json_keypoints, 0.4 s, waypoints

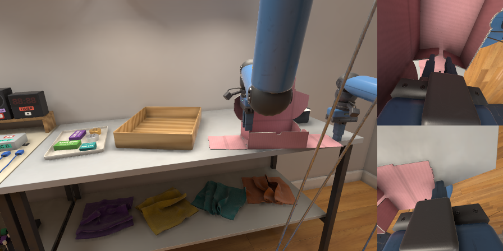R 409 -256 752, 0 0 -100, -17 -98 0, 0. L 474 104 811, 1 -1 -100, -99 16 -1, 28. Base. Camera -321 458 1121, 93 -13 -34, -15 -99 -3
{"right": {"points": [409.5, -256.5, 872.0, 410.8, -246.2, 752.1, 407.3, -265.9, 752.0]}, "left": {"points": [472.9, 104.7, 930.5, 450.5, 107.9, 810.3, 497.5, 100.2, 810.8]}, "base": [0.0, 0.0, 0.000]}

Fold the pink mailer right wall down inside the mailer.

{"right": {"points": [412.7, -247.1, 874.8, 413.9, -236.7, 754.8, 410.4, -256.4, 754.7]}, "left": {"points": [472.6, 105.6, 921.4, 447.8, 109.6, 801.4, 497.5, 101.6, 801.5]}, "base": [0.0, 0.1, 0.000]}
